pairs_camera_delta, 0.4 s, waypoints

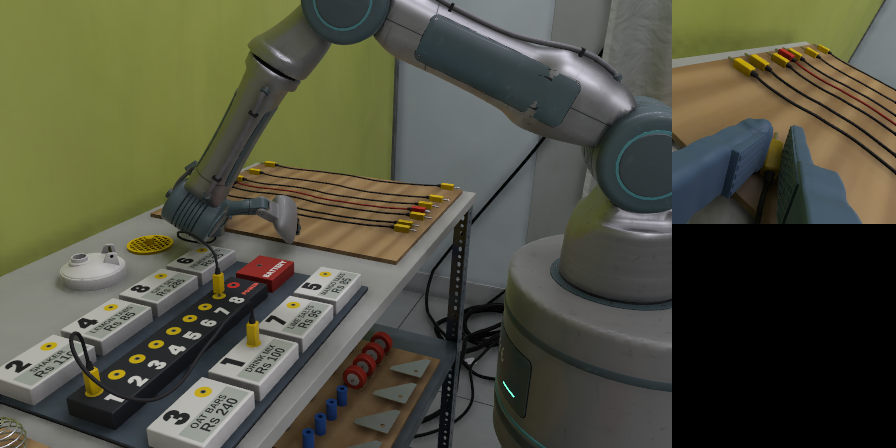R -213 -26 1165, -1 -3 100, 100 -7 1, 11. Base. Camera 1283, 0 -93 -36

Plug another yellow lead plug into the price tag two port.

position x=-20 y=-77 z=-109 rotation rx=-17.6 ry=-2.6 rz=-7.2 grip=-11 | base forward=+0 left=+0 turn_left=+0.0
